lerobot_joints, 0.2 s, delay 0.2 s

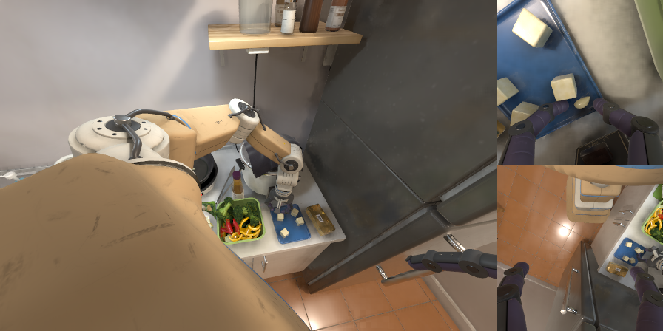R joints 156 7 -113 114 -46 54 115, 259 -84 473, 0 0 -100, 0 100 0, 126, tips 0 -74 146, 0 74 147. L joints 70 31 -112 78 -56 -10 84, 374 288 26, -1 1 -100, -61 79 1, 31, tips 0 25 146, 0 -23 147. Torso joints 692. Base. Head 54 47. Camera 60 66 702, 40 55 -73, 81 -58 0
{"right_j1.pos": 156.3, "right_j2.pos": 7.4, "right_j3.pos": -112.8, "right_j4.pos": 113.8, "right_j5.pos": -45.8, "right_j6.pos": 54.2, "right_j7.pos": 115.2, "right_grip.pos": 100, "right_thumb_x.pos": 0.0, "right_thumb_y.pos": -74.4, "right_thumb_z.pos": 146.1, "right_index_x.pos": 0.0, "right_index_y.pos": 73.7, "right_index_z.pos": 146.7, "left_j1.pos": 70.4, "left_j2.pos": 30.8, "left_j3.pos": -111.7, "left_j4.pos": 77.6, "left_j5.pos": -55.9, "left_j6.pos": -10.0, "left_j7.pos": 84.4, "left_grip.pos": 25, "left_thumb_x.pos": 0.0, "left_thumb_y.pos": 25.0, "left_thumb_z.pos": 145.8, "left_index_x.pos": 0.0, "left_index_y.pos": -22.7, "left_index_z.pos": 146.5, "t1.pos": 692.3, "forward.pos": 0.0, "left.pos": 0.0, "turn_left.pos": 0.0, "pan.pos": 54.4, "tilt.pos": 47.0}

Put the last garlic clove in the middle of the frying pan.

{"right_j1.pos": 156.4, "right_j2.pos": 7.4, "right_j3.pos": -112.7, "right_j4.pos": 113.9, "right_j5.pos": -45.8, "right_j6.pos": 54.2, "right_j7.pos": 115.3, "right_grip.pos": 100, "right_thumb_x.pos": 0.0, "right_thumb_y.pos": -74.4, "right_thumb_z.pos": 146.1, "right_index_x.pos": 0.0, "right_index_y.pos": 73.6, "right_index_z.pos": 146.8, "left_j1.pos": 70.7, "left_j2.pos": 26.8, "left_j3.pos": -112.8, "left_j4.pos": 74.5, "left_j5.pos": -55.3, "left_j6.pos": -8.6, "left_j7.pos": 78.6, "left_grip.pos": 23, "left_thumb_x.pos": 0.0, "left_thumb_y.pos": 23.7, "left_thumb_z.pos": 145.9, "left_index_x.pos": 0.0, "left_index_y.pos": -23.2, "left_index_z.pos": 146.5, "t1.pos": 692.1, "forward.pos": 0.0, "left.pos": 0.0, "turn_left.pos": 0.0, "pan.pos": 54.4, "tilt.pos": 46.9}
